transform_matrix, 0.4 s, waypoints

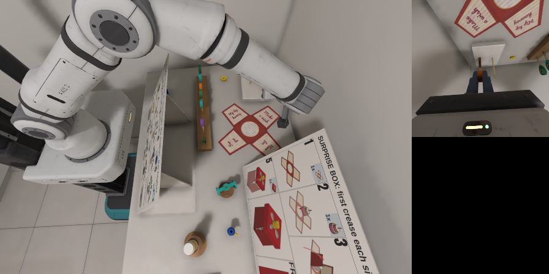R 701 147 135, 3 71 -70, -100 3 0, 9. Camera 504 -273 636, -6 44 -90, 100 -1 -7
matrix: -0.019 -0.999 0.026 0.701 -0.700 0.031 0.713 0.147 -0.714 -0.005 -0.700 0.135; gripper: 0.009

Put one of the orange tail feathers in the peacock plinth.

matrix: -0.019 -0.999 0.032 0.720 -0.641 0.037 0.767 0.154 -0.768 -0.006 -0.641 0.135; gripper: 0.007
